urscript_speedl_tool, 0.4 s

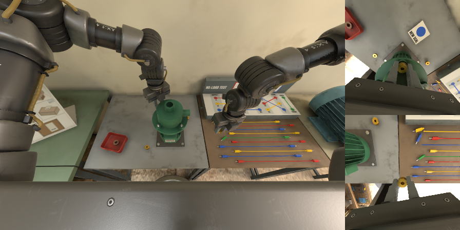R 216 472 247, 0 100 0, 97 -1 24, 22. L -69 452 377, 0 100 0, 82 0 58, 22. Base. Head 0 55. Camera 668, 0 82 57, 100 0 0

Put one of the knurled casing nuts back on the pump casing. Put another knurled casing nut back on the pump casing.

speedl(in_tool([0.021, -0.022, -0.096, 0.00, 0.00, 1.33]), a=5) # right
rq_move(255) # right
speedl(in_tool([0.000, 0.000, 0.000, 0.00, 0.00, 0.00]), a=5) # left
rq_move(255) # left
set_base([0.000, 0.000, 0.000])
set_head([0.00, 0.00])
